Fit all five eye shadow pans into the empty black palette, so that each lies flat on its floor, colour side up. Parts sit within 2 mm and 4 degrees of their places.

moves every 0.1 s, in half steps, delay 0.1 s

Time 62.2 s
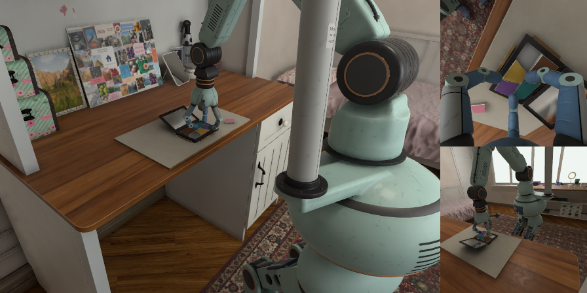C531 R493620486500600500411499546043t500470632i526514633m474514633e528485454

R556500557500432500500
R559500557501430499500
R556500554501430499500
R554500551501432499500
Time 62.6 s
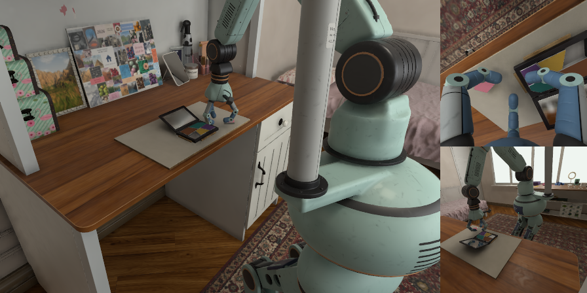C531 R504620497499600500400499504043t500470632i526515633m474514633e534485459

R550502547501438499500
R536506535501456499500
R521510522501474499500
hold
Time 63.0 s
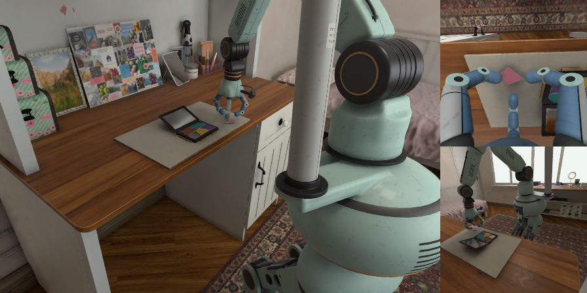C531 R515620507499600500408499460043t500470632i526515633m474514633e540487464

R501502501
hold
R500500500500500500500
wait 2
R500508500
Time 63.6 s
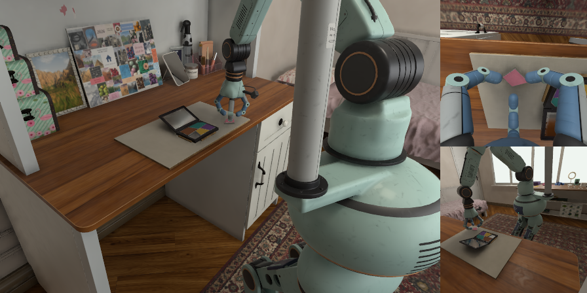C531 R515621507500600500410500457043t500470632i526515633m474514633e540487464

R500516500
R500520500
R500518500
R500510500
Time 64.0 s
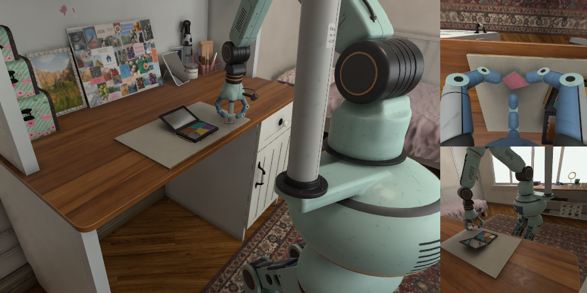C531 R515624507500600500410500457043t500470632i526515633m474514633e539489466

hold
R500500500
hold
Rt500506500i495497499m505498499
hold
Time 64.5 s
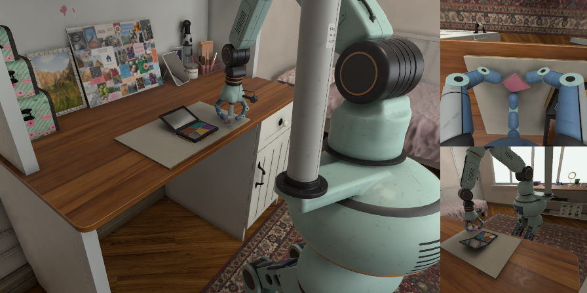C531 R515625507500600500410500457041t500472632i525514633m475514633e539490466

Ri495497500m505498500
Rt500503500i496498500m504498500
Ri496498500m504497500
Rt500498500i499500500m501499500
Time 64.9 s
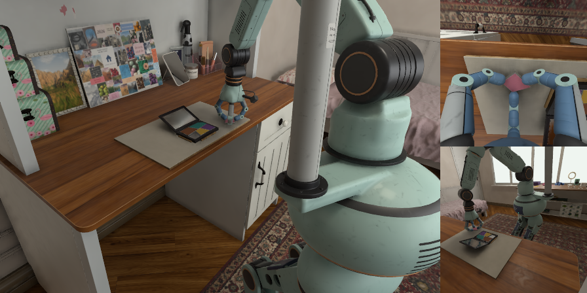C531 R515625507500600500410500457032t500476633i521512633m479512633e539490466

Rt500500499i496498498m503498498
Rt500503498i494497496m506497496
R500498500t500503498
R499484499500504500500
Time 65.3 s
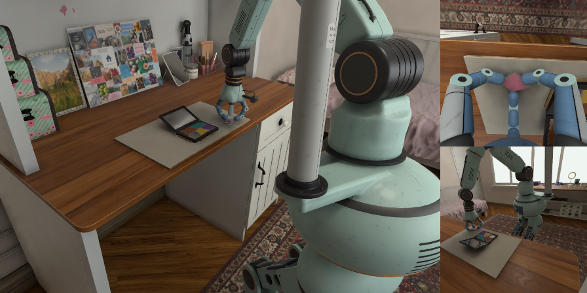C531 R515625507500600500410500457032t500475632i520511633m479512633e539490466

R495472494500512500500
R484474480500536500500
R471484467500560500500
R463494461499574499500
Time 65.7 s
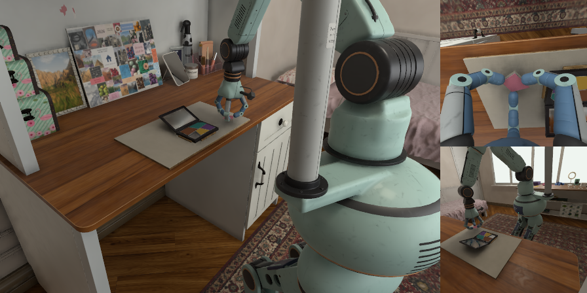C531 R513620504500600501403500476032t500475632i520511633m479512633e539486463

R462498459497580500500
R462500456499582501500
R460500455500582500500
R460500458500582500500
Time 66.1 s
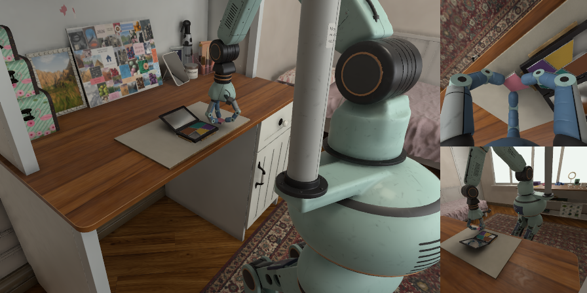C531 R503620494501600500409501541032t500475632i520511633m479512633e533485458

R462500459500582500500
R462500456499584501500
R462500456499582501500
R462500456500582500500
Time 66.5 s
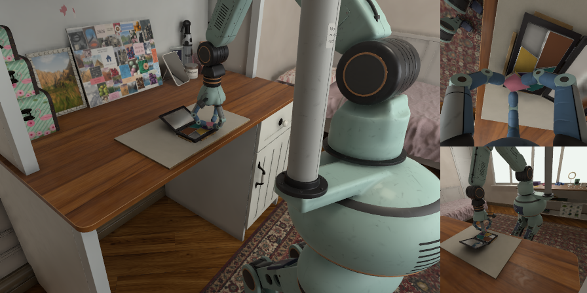C531 R496620486501600500442501582032t500475632i520511633m479512633e529484455

R462500456500582500500
R462500459500580500500
R464500462501576501500
R470500468500562503500
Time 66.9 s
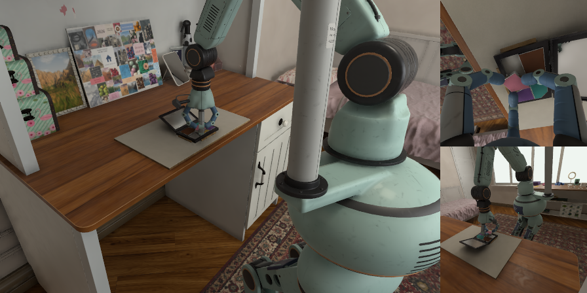C531 R487620477501600500505500600032t500475632i520511633m479512633e523484449

R481500477499542501500
R490502490500522500500
R497504497500508500500
hold
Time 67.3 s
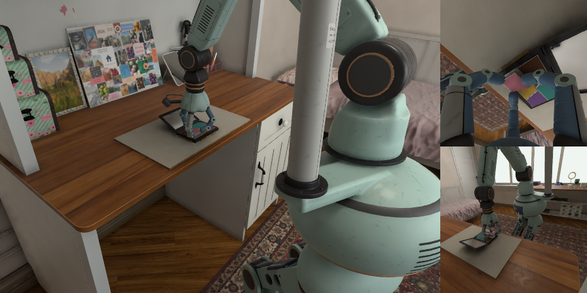C531 R484620473501600500525500597032t500475632i520511633m479512633e521484447

hold
R500500500
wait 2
R500504500
R500508503499502499500
R500510503
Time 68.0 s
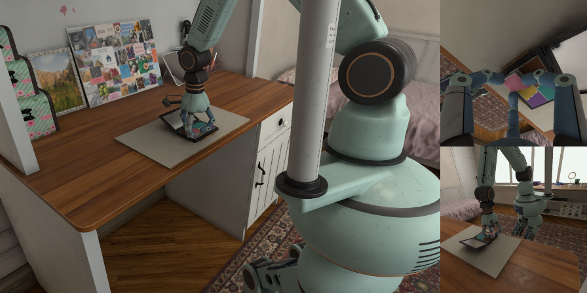C531 R484621474501600500525500597032t500475632i520511633m479512633e521485448

R501510501
hold
hold
R499500501
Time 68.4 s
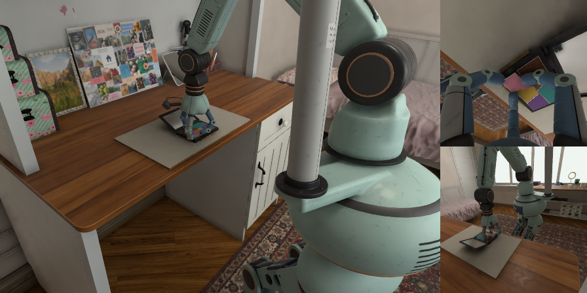C531 R484623474501600499526501597032t500475632i520511633m479512633e521486448

hold
hold
R501502501
R501504501
R500504500
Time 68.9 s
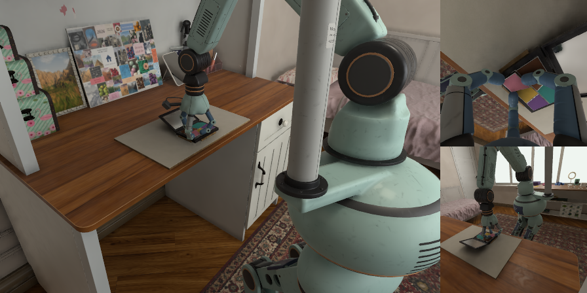C531 R484623474501600499526501597032t500475632i520511633m479512633e520487449

hold
hold
hold
Rt500502499i497498498m503499498
Rt500499500i499500500m501500500
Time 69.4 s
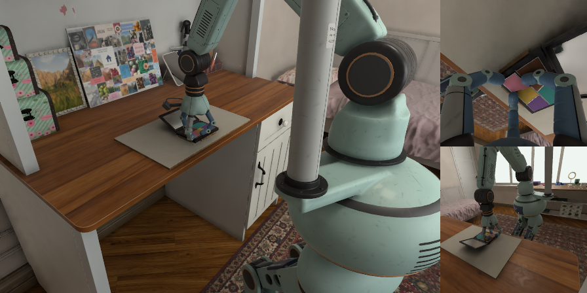C531 R484623474501600499526501597032t500475632i520511633m479512633e520487449

Rt500498500i502501500m498501500
Rt500495500i504503500m496502500
Ri506504500m495503500
hold
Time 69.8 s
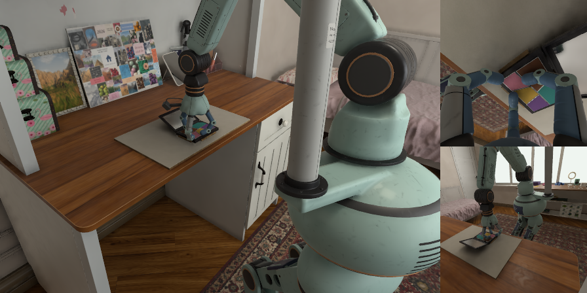C531 R484623474501600499526501597036t500473632i521512633m478513633e520487449

hold
hold
R500490500
R499470501
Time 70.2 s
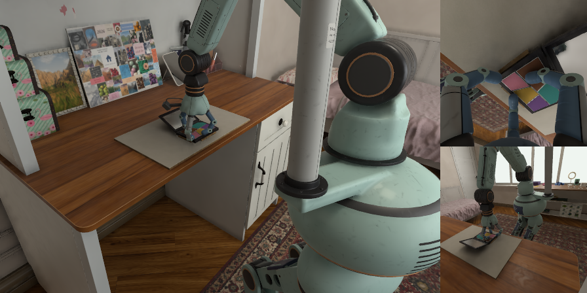C531 R484623474501600499526501597044t500470632i526515633m474515633e521486449

R501444507
R504420516
R505408528501500501500
R506406544
